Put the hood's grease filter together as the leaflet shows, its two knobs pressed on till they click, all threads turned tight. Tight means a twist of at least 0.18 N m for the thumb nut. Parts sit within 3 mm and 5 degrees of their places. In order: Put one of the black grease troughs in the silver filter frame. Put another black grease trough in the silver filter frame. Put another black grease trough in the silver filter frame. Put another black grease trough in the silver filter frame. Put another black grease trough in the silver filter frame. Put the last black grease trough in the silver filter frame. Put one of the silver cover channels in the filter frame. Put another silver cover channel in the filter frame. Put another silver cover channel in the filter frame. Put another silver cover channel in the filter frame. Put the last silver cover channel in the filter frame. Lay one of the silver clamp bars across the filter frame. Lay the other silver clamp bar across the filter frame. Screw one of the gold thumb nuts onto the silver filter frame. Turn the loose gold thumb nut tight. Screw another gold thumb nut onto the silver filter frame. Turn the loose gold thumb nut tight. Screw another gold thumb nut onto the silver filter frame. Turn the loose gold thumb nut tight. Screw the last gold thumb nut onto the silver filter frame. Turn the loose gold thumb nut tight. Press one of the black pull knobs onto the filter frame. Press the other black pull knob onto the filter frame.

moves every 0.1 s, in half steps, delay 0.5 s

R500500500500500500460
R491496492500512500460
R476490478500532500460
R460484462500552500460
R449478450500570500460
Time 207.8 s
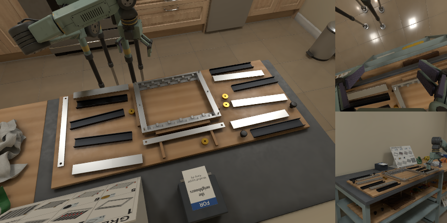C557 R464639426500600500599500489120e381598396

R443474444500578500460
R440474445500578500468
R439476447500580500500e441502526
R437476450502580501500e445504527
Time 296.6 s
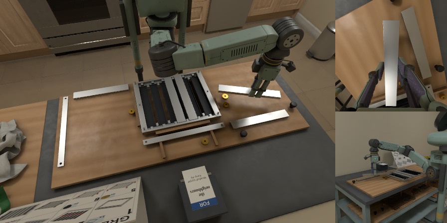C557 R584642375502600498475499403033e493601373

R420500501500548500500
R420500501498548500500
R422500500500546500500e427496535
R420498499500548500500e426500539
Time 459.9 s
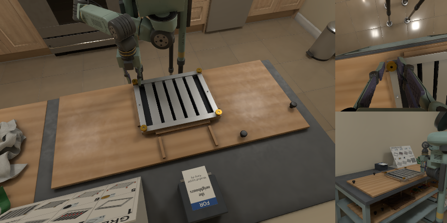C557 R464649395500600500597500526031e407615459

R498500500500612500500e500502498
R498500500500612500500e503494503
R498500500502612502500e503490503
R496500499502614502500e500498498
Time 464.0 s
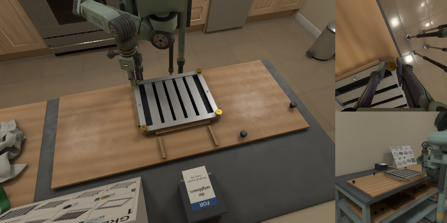C557 R464649395500600500508500600030e410606464

R500500502500392500500e502496502
R500500500500392500500e500500498
R500500500500390500500e497508497
R500500500500392500500e500500500
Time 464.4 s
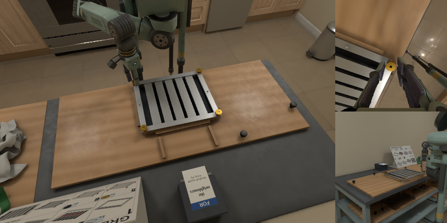C557 R464649395500600500425500567031e409608463

R500500500500390500500e499498504
R500500500500392500500e498504500
R500500500500390500500e500500500
R500500500500390500500e501494504
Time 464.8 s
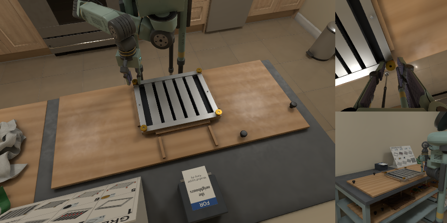C557 R464649395500600500400500493031e408609462

R500500500500390500500e501494506
R500500500500392500500e501496504
R500500500500392500500e500502500
R500500500500390500500e498504498
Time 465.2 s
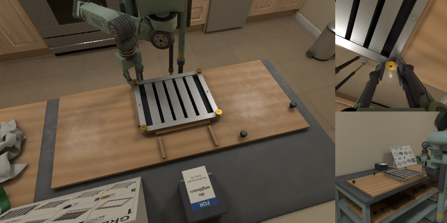C557 R464649395500600500436500423031e409609462

R500500500500390500500e500500498
R500500500500392500500e500498502
R500500500500390500500e498504498
R500500500500390500500e498506498
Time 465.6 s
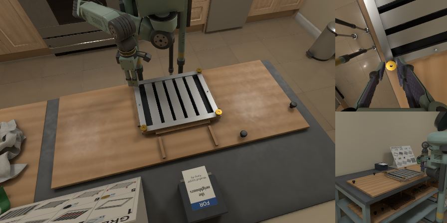C557 R464649395500600500512500401031e409608463

R500500500500390500500e500500500
R500500500500392500500e502496502
R500500500500392500500e495512495
R500500500500406500489
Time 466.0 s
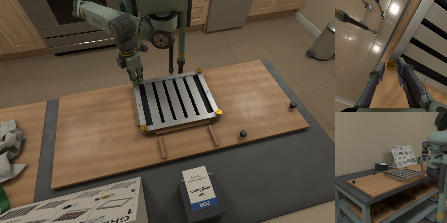C557 R464649395500600500580500440031e408608463

R500500500500482500500e498504498
R500500500500562500500
R500498502502602500500e525432538
R498500502502612500500e519454525
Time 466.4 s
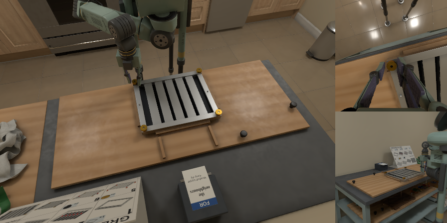C557 R464649395500600500598500518031e408610462

R500500502500612500500e508484510
R500500502500610500500e503494505
R500500500500610500500e503492505
R498498500502608500500e500498500
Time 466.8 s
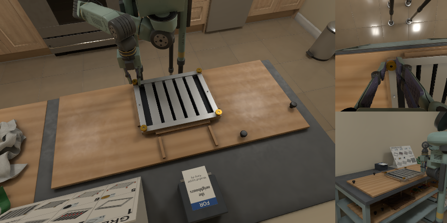C557 R464649395500600500600500506024e409608463

R498498500502610500500e500500498
R498498500500610500500e503494505
R498498500500610502500e500500500
R498498500500610502500e498502498
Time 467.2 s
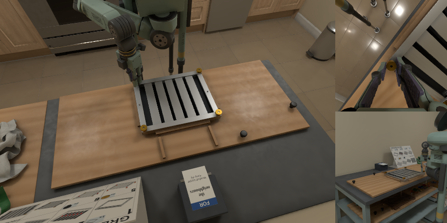C557 R464649395500600500565500424023e411602467

R498498500500608500500e498504498
R498498500500610500500e498502498
R498498500500608500500e502498500
R498498500500610502500e503492503
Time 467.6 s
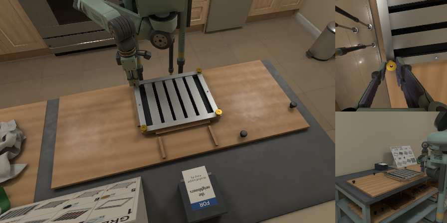C557 R464649395500600500488500401023e411602467

R498498500502610502500e500496502
R496498499502608500500e497506495
R496498499500610500500e498506498
R496498499500610502500e502496502
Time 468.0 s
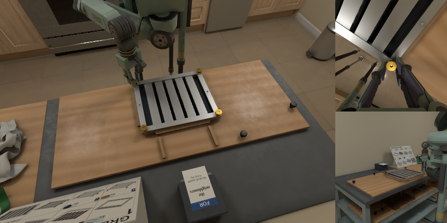C557 R464649395501600500427501432023e411602466

R496498499500608502500e503494503
R496498501502608502500e500498500
R496498501502608502500e500498500
R496498501502608502500e503490503
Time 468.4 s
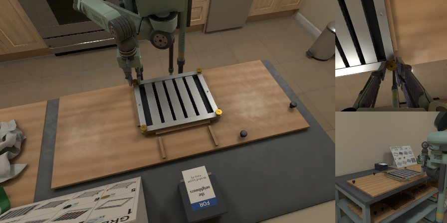C557 R465649395501600501400501506023e411602466

R496498501500610502500e500500500
R496498501500608500500e498506498
R496498501502610500500e500498500
R498498502502604500500e502494500
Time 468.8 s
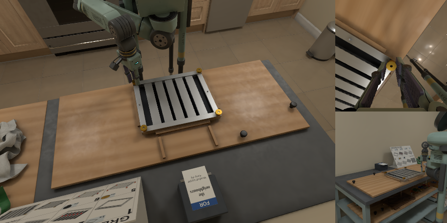C557 R465649395501600500443500582023e411602466

R498498502502564502500e500498500
R498498502502524502500
hold
R498498502500500500500
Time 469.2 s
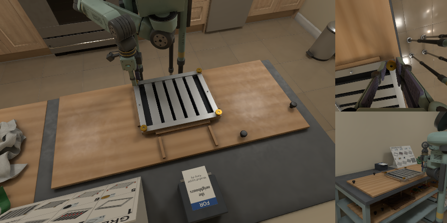C557 R464649394501600500521500598023e411602467

hold
R500500500
hold
hold
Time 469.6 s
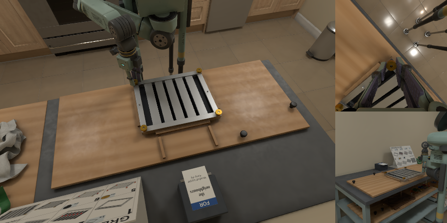C557 R464649394500600500548500588023e411602466

hold
R498500502500454500510
R498498502500410500507e483538482
R498498502500390500500e486536481
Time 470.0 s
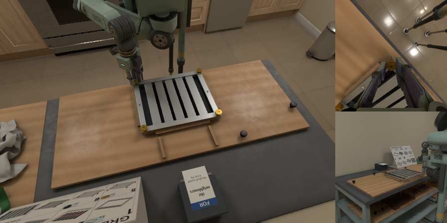C557 R464649394500600500548500588023e411602466

R500500502500390500500e494516491
R502502500500390500500e499504496
R500500500500390500500e498502498
R500500500500390500500e502496500
R500500500500392500500e501494504
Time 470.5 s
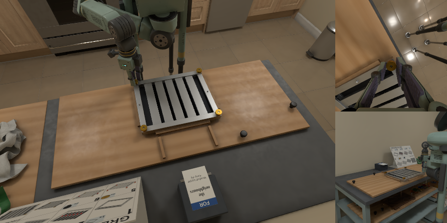C557 R464649395500600500509500600030e409608463

R500500500500390500500e501494504
R500500500498390500500e501496504
R500500500498390500500e500504500
R500500500500390500500e498504498
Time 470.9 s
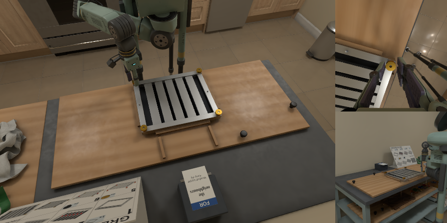C557 R464649395500600500433500575031e409608463

R500500500500390500500e500500498
R500500500500392500500e500498502
R500502500500392500500e498504498
R500502500500392500500e498506498
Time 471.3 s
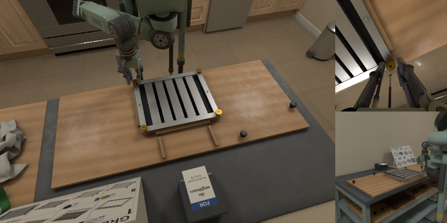C557 R464649395500600500400500503031e409608463

R500500500500390500500e500500500
R500498500500390500500e500498502
R500500500500392500500e498502500
R500502500500394500500e498506498
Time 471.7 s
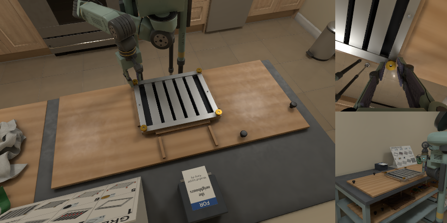C557 R464649395500600500422500437031e409608463

R500500500500392500500e500500500
R500500500500392500500e502496500
R500500500500394500500e503490507
R500500500500394500500e501496504
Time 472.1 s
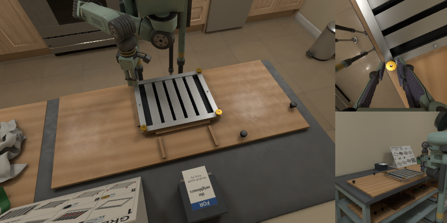C557 R464649395500600500503500400031e408609463

R500500500500390500500e498502500
R500500500500388500500e497508495
R500500500500390500500e494518489
R500500500500406500489
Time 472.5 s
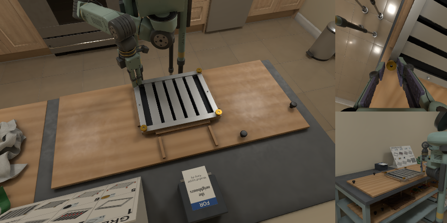C557 R464649395500600500567500426031e408609463

R500500500500482500500e498504498
R500500500500562500500
R500500500500604500500e526430540
R500500500500610500500e522446529
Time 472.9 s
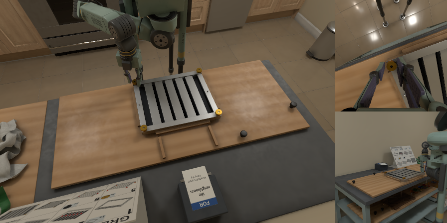C557 R464649395500600500600500497031e408609463

R500500500502610500500e511472515
R500500500502612500500e505488505
R500500500500610500500e500500502
R500500500500610500500e497508495
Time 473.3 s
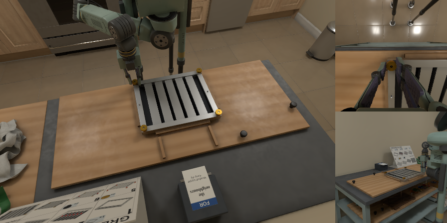C557 R464649395500600500600500504024e410605465

R498500500500608500500e497508495
R498500500500610500500e502498502
R498500500500608502500e503494503
R498498500502608502500e500498498
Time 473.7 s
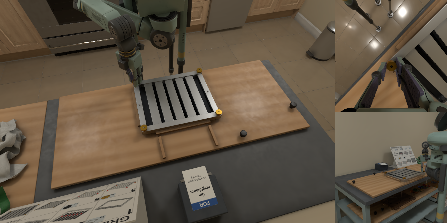C557 R464649395500600500571500430024e411602467

R498498500502610500500e500498498
R498498500500612500500e502496502
R498498500500610502500e500498500
R498498500500610502500e498502498
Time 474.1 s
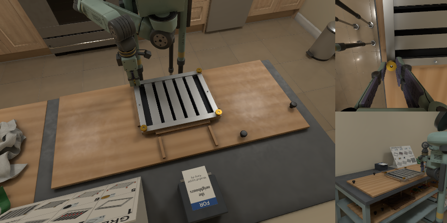C557 R464649395501600500498500400023e411602467

R496498499500610502500e498504498
R496498499500610500500e500502500
R496498499500608500500e503494505
R496498501502608502500e503492503
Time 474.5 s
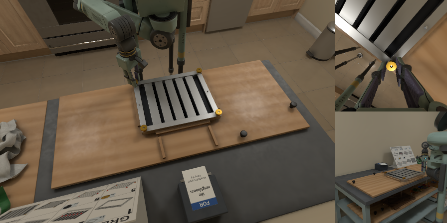C557 R465649395501600500434501425024e411602467

R496498501502608502500e500498498
R496498501502610502500e500498498
R498498502502610500500e497504497
R498498502502610500500e500500498
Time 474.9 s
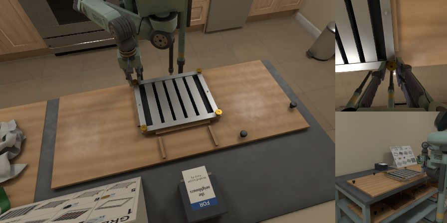C557 R465649395501600500400501506024e411602467

R498498502502608502500e502494502
R498498502502610502500e500498500
R498498502502608500500e503492503
R498498502502600500500e505488507
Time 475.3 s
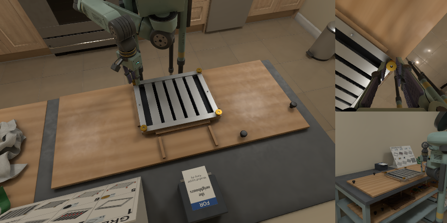C557 R465649394501600500436500577024e411603466

R498498502502564500500
R498498502500524500500
Re500502500
hold
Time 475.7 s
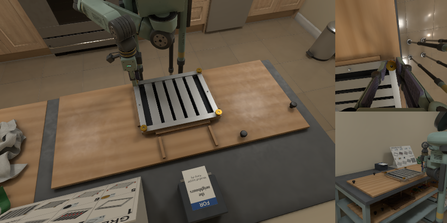C557 R464649394500600500511500599024e411602467

hold
R500498502502456502510
R500498502500412502507
R500498502500396500500e484538480
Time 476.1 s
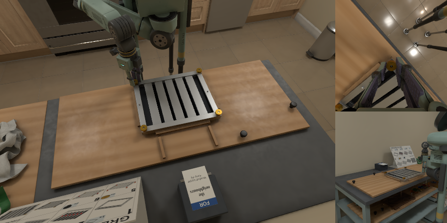C557 R464649394501600500548500588024e412601468

R500500500500394500500e495512493
R500502500500394500500e501502494
R500502500500394500500e498504500
R500500500500394500500e502496500
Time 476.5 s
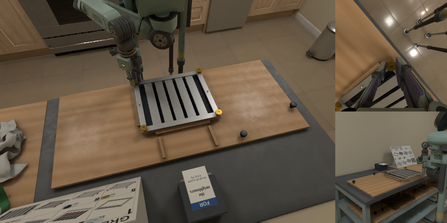C557 R464649394500600500528500596026e410606464

R500500500500396500500e499504496
R500500500500396500500e497508493
R500500500500396500500e498502500
R500500500500394500500e502496502
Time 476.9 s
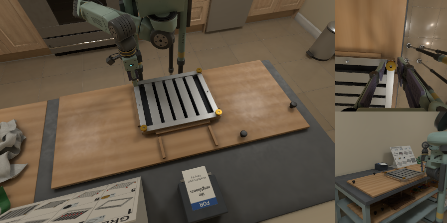C557 R464649395500600500453500588031e409608463

R500500500500394500500e500500502
R500500500500396500500e498504500
R500500500500396500500e500498502
R500500500500394500500e501494504
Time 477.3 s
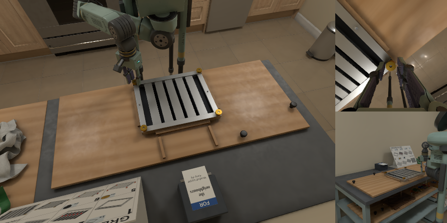C557 R464649395500600500405500530031e408609463

R500500500500396500500e500498502
R500500500500396500500e498504500
R500500500500396500500e502496500
R500500500500396500500e501496504
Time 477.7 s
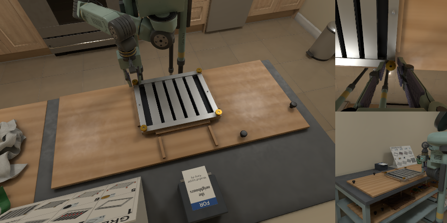C557 R464649395500600500411500454031e409609463

R500500500500396500500e500500502
R500502500500396498500e498504500
R500500500500396500500e500498502
R500500500500396500500e501494504
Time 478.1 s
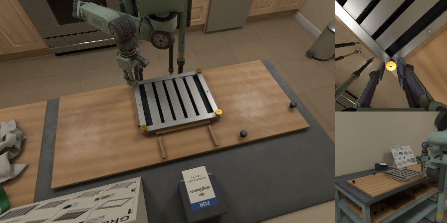C557 R464649395500600500470500405031e409608463

R500500500500396500500e497508497
R500500500500396500500e497508495
R500500500500408500483e500500500
R500500500500482500500e511472517
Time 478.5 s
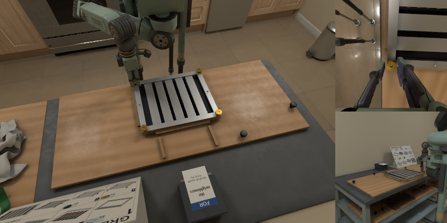C557 R464649395500600500545500411031e409608463

R500500500500560500500
R500500500500596500500e516464520
R500500500500602500500e505490507
R500500500500604500500e502496502
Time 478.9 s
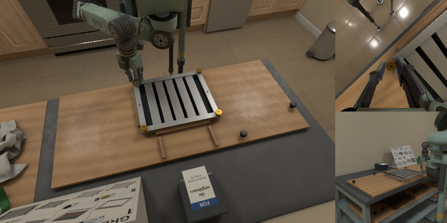C557 R464649395500600500595500468031e408609463

R500500500500604500500e500498502
R500500500500602500500e498504498
R498500500500602500500e496508499
R498498500500604500500e500500500
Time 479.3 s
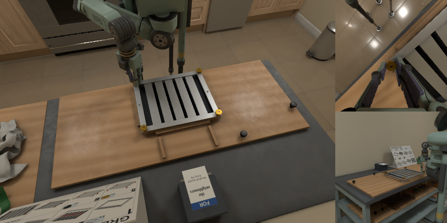C557 R464650395500600500575500434024e411602466

R498498500500604500500e502496500
R498498500502602500500e499502496
R498498500502604500500e504492501
R498498500500604500500e505490505
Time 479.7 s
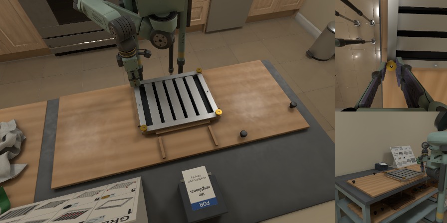C557 R464650395500600500507500400023e411603466

R498498500500604500500e502498500
R498498500500604500500e498504498
R496498499502602500500e502496500
R496498499502584500500e498502498
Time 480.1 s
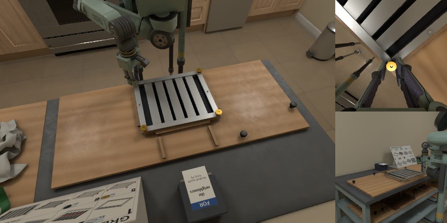C557 R464650395500600500444500417023e411603466

R496498499500564500500e500502500
R496498501500556502500e503494503
R496498501500554502500e500500500
R496498501500554502500e497508497
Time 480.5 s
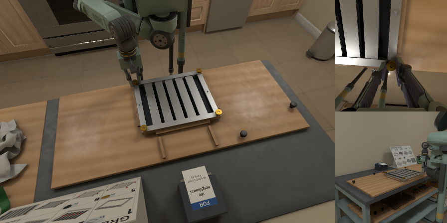C557 R465650395500600500401500488023e411602467

R496498501502554500500e495510493
R496498501502554500500e502496500
R496498501500554502500e502496502
R498498502500554502500e500500500
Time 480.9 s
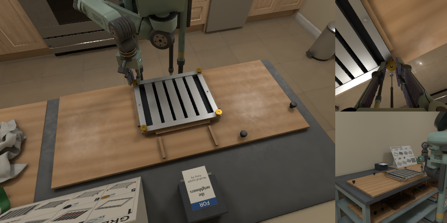C557 R465650395501600500405500531023e411602467

R496498501502554502500e502494502
R496498501502554500500e500500498
R496498501502554500500e502496500
R498498502502552502500e501492504
